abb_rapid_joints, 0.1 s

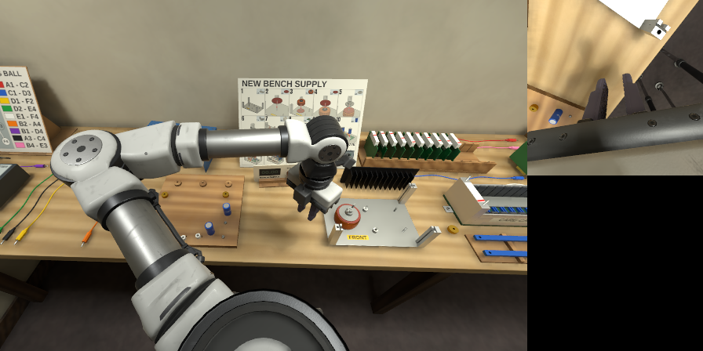R joints -50 98 83 135 79 89 -37, 560 -106 132, 0 -1 -100, -75 -67 0, 23. Torso joints 669. Base. Head 0 48. Camera 249 0 609, 67 0 -74, 0 -100 0
MoveAbsJ [-50.2,98.2,83.1,135.0,79.5,88.6,-37.0], vmax, fine, tool0;
g_MoveTo 22.5;
Set_torso [669.3];
Set_base [0.0,0.0,0.0];
Set_head [-0.1,48.1];

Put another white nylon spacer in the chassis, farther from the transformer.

MoveAbsJ [-61.1,97.1,82.8,137.8,80.1,89.6,-30.4], vmax, fine, tool0;
Set_base [-0.1,-0.1,0.0];
